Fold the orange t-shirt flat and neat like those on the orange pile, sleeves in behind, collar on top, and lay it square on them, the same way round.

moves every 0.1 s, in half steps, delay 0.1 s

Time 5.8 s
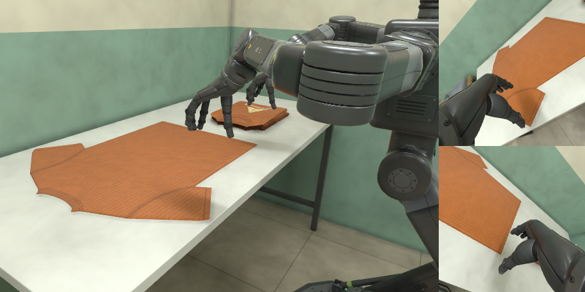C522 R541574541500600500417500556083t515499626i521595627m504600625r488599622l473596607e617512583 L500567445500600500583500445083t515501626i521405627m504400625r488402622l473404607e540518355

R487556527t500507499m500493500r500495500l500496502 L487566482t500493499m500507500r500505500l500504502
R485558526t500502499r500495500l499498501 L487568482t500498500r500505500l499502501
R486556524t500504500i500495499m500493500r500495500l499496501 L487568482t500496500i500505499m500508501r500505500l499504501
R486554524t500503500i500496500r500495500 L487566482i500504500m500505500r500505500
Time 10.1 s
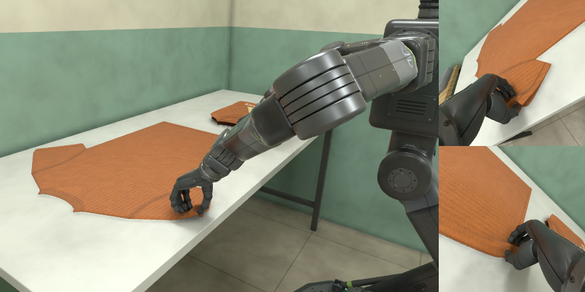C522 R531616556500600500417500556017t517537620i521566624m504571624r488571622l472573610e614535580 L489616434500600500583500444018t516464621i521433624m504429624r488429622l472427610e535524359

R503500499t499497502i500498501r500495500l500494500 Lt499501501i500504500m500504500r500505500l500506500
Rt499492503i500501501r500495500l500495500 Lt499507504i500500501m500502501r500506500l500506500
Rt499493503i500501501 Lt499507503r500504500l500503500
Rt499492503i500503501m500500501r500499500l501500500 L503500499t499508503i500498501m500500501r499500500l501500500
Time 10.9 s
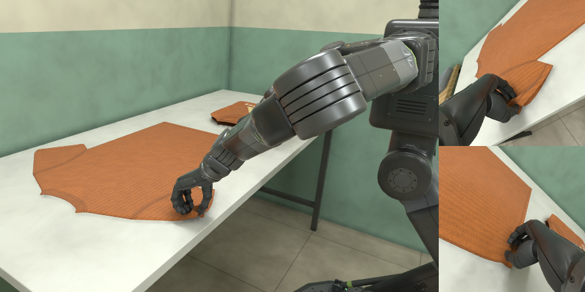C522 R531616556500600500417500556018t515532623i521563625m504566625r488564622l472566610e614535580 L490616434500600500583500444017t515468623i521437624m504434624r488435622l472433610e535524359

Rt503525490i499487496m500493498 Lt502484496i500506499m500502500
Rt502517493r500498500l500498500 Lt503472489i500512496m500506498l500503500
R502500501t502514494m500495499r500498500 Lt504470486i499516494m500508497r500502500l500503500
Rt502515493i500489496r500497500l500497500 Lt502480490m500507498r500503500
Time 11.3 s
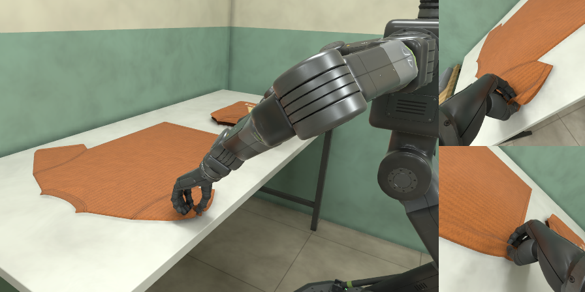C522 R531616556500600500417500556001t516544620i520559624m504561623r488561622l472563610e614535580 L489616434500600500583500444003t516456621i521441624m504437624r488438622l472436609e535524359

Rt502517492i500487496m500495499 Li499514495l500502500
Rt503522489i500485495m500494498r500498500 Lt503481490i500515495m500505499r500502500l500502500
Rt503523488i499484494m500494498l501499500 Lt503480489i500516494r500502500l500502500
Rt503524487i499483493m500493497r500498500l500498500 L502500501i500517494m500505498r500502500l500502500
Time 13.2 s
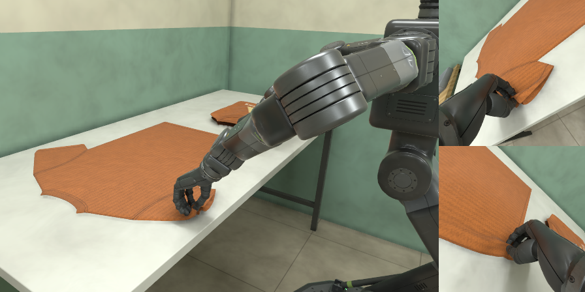C522 R531615556500600500417500556000t517545622i522559625m504558624r488554622l472556610e614535580 L490616434500600500583500444000t516452620i523441625m504443624r488446622l473444609e535524359

R507488499 L505488498t503478487r500501500
R507486499l500499500 L506484496
R511486496i492485493m500491496r500499500 L512486495
R515492492t504524486i491487494 L518490491
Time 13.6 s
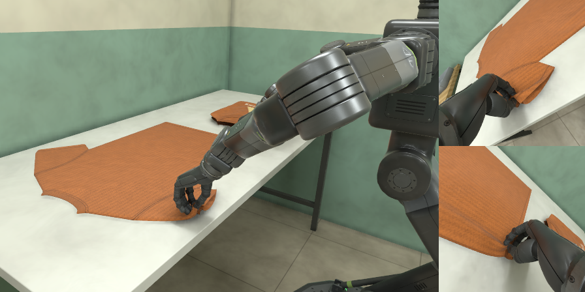C522 R532614555500600500417500556000t515548621i529553624m504558624r488554622l472556610e615534581 L490614433500600500583500445000t516451620i523440625m504443624r488446622l473444609e536523358

R521496488 L521494488
R528498485i497483493 L526496484
R531496482 L529496481
R533496478i497483492 L533496478
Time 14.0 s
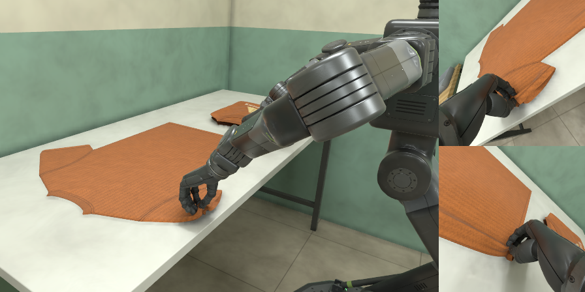C522 R536613553500600500417500556000t511549620i522555625m503559625r488553622l472555610e616534582 L494613431500600500583500444000t516451620i523440625m504443624r488447622l473444609e540523355

R536498478t507524487m501489496r500499500l500499500e507498504 L536496478
R537498476 L538496477
R538496477t510524487i501483492 L539498475
R541496476 L539498475
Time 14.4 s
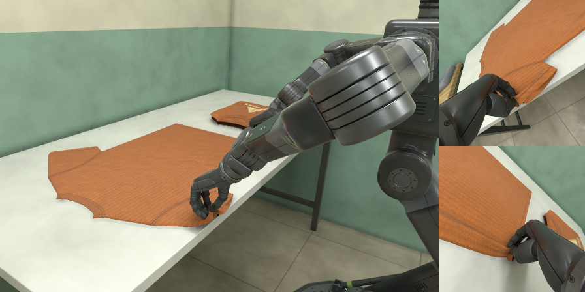C522 R543613548500600500417500556000t507549620i517555625m503561626r488552622l472554610e619534583 L501612426500600500583500445000t516451620i523440625m504443624r488447622l473444609e546522350

R539496475 L539496475
R539498475 L539496475
R538498477 L538496477
R536498478 L536496478e540498478
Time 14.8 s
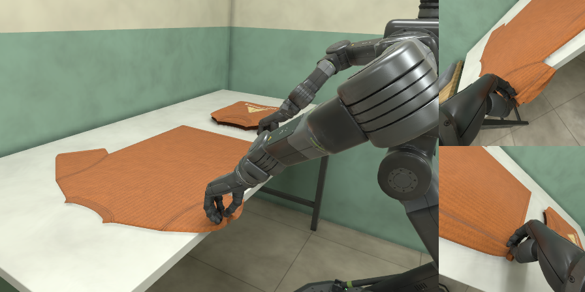C522 R552612542500600500417500556000t508549620i520555625m504562627r488552622l472554610e622535584 L510612420500600500583500445000t516451620i523440625m504443624r488447622l473444609e555519345

R532498480 L533496478e540500482
R531498482 L529498481e534498486
R526498484 L528498485e526490488
R522498487 L524498487
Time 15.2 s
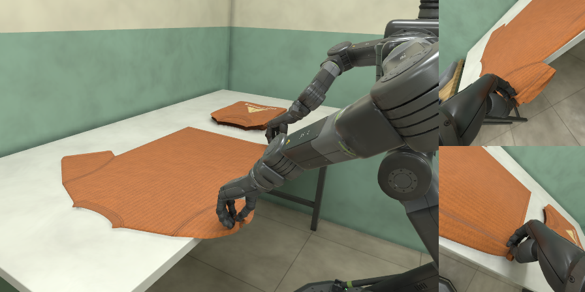C522 R558612538500600500417500556000t508549620i520555625m504562627r488552622l472554610e623536584 L516612416500600500583500445000t516451620i523440625m504443624r488447622l473444609e561519342

R515498492 L515496492
R508500497 L506498496
hold
hold
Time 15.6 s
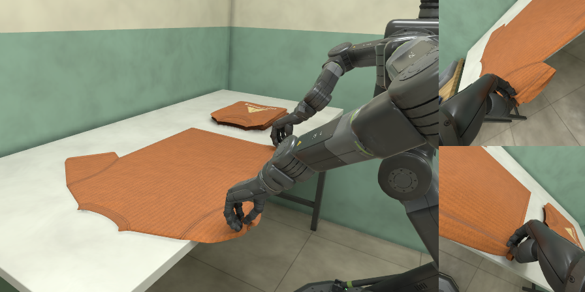C522 R562611536500600500417500556000t508549620i520555625m504562627r488552622l472554610e623537584 L520611413500600500583500445000t516451620i523440625m504443624r488447622l473444609e565518340

hold
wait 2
R499500502 L500500500
hold
hold
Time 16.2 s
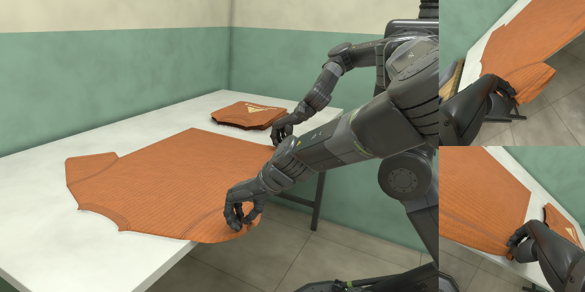C522 R561612535500600500417500556000t508549620i520555625m504562627r488552622l472554610e623537584 L520612413500600500583500445000t516451620i523440625m504443624r488447622l473444609e564518340

R501500503
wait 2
L499494502
R498494504499500497500 L494476508498500499500
R495486506497500496500 L487456513
R492482507496500496500 L480444517499500497500
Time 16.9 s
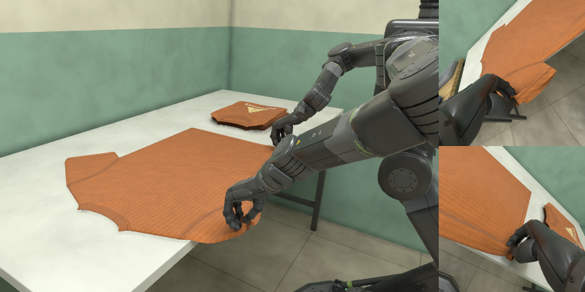C522 R561611536501600500417501556000t508549620i520555625m504562627r488552622l472554610e623536584 L519610414500600500583500445000t516451620i523440625m504443624r488447622l473444609e565517340

R494482508496500496500 L476444517497500496500
R494484508496500494500 L474446521
R491486509496500494500 L471448523496500498500
R488486510496500496500 L468452524
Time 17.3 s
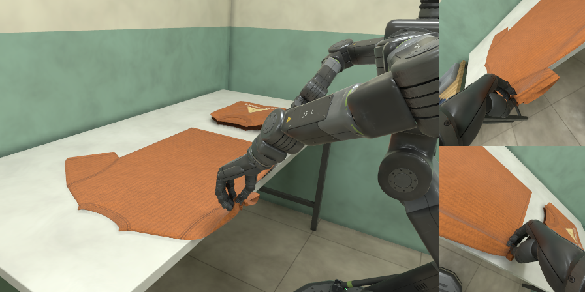C522 R560608537505600497417505555000t508549620i520555625m504562627r488552622l472554610e623533585 L514599417502600499583497445000t516451620i523440625m504443624r488447622l473444609e564514341

R488486510496500496500 L465454525499500497500
R489486513496500494500 L463454529499500497500
R490488511496500494500 L461458530499500497500
R488488510496500496500 L458462531496500498500
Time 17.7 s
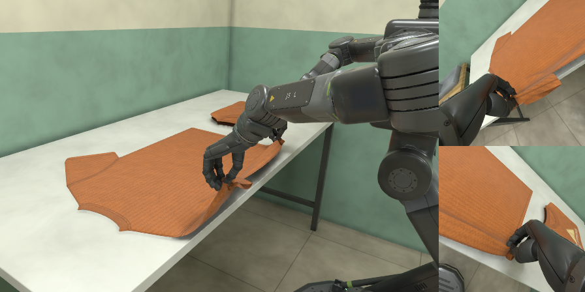C522 R558605538509599494417510555000t508549620i520555625m504562627r488552622l472554610e623530585 L507589422504600497583495445000t516451620i523440625m504443624r488447622l473444609e559515343

R486490511496500496500 L457466532496500498500
R487490513496500494500 L456470534
R488492512496500494500 L454474535499500497500
R488494512496500496500 L452478534499500497500
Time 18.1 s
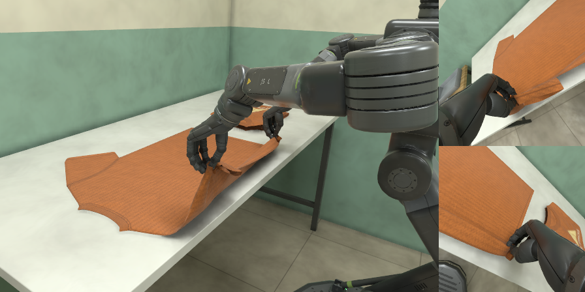C522 R555603540513599491418515555000t508549620i520555625m504562627r488552622l472554610e622528586 L498582428506600496583493445000t516451620i523440625m504443624r488447622l473444609e550518347

R488496512496500496500 L452482534
R488494512496500494500 L451488536498500499500
R485496513 L450492538496500498500
R485498513497500496500 L451496536
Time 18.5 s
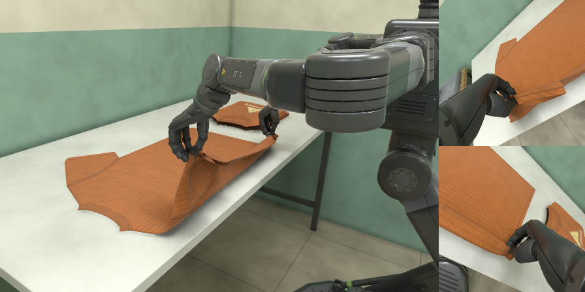C522 R552602543517598488419521554000t508549620i520555625m504562627r488552622l472554610e621526585 L486578436508599494583490445000t516451620i523440625m504443624r488447622l473444609e537521357

R488500512496500494500 L454500535498500499500
R488500512496500494500 L454506535499500497500e461504543
R488502512496500496500 L454510535e461502548
R488504512496500496500 L454514535498500499500
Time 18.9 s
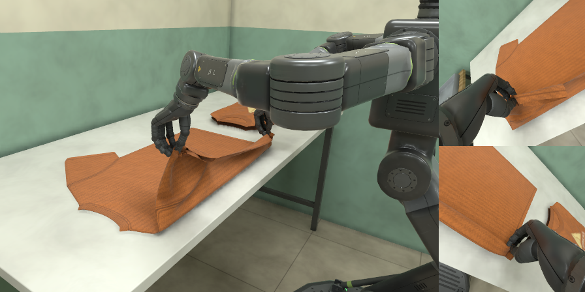C522 R548602545521597486420526554000t508549620i520555625m504562627r488552622l472554610e619526584 L475580444511599493582487445000t516451620i523440625m504443624r488447622l473444609e528522366

R488506510496500496500 L454520533496500498500
R488506510497500496500 L455524531
R490506511498500495500 L458528531498500499500
R490506511496500494500 L461532530
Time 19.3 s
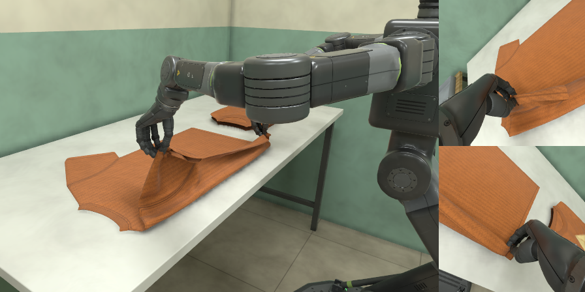C522 R546604547524596483420529553000t508549620i520555625m504562627r488552622l472554610e618527583 L466584450512599492582485445000t516451620i523440625m504443624r488447622l473444609e523524374

R488508510496500496500 L463534529498500499500
R491510509496500496500 L464538527498500499500
R494510508497500496500 L467542526499500497500
R494512508498500495500 L471544523
